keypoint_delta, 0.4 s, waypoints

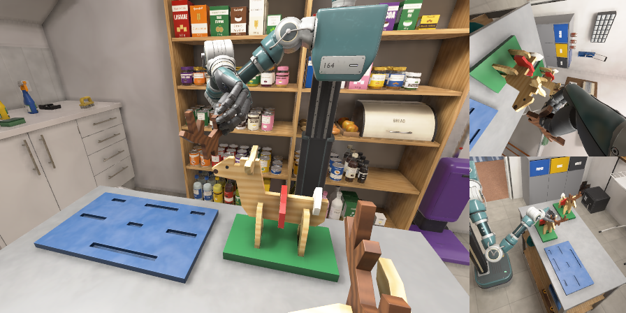R -29 130 451, -42 64 -64, 88 10 -47, 7, tips 16 34 125, 21 57 127, 4 55 124, -13 51 122, -28 51 110. Base. Camera 425, 0 41 91, 100 0 0

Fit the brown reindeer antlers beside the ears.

R515481514549504473541502490t499519493i499487495m500498499r501496498l500501500
